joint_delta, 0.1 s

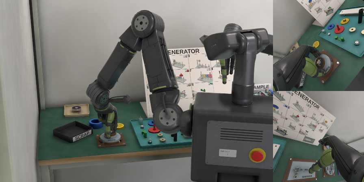R joints 114 9 -81 90 -103 96 -102, 477 46 996, 0 0 -100, 100 0 0, 96, tips 15 -12 123, 21 106 124, 4 106 125, -13 107 122, -28 104 102. L joints 152 14 111 131 87 55 41, 264 468 822, 0 -1 -100, -100 0 0, 54, tips 15 -12 124, 24 -81 125, 6 -82 125, -10 -40 66, -22 -39 59. Torso joints 232. Base. Camera -1287 89 1571, 92 16 -34, 17 -98 -1

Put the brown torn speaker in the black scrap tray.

L500500500499500500501479t500489500i500512500m500512500r500500500l500500500
